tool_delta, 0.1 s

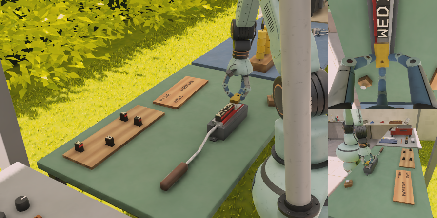R 249 648 1282, -2 100 -5, -43 3 90, 31, tips 0 -25 146, 21 11 146, -18 10 145. Base. Camera 745, -3 48 88, 100 5 0

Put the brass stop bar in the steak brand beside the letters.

R499500512500500500485t501515494i484486490m508495497 B500500500
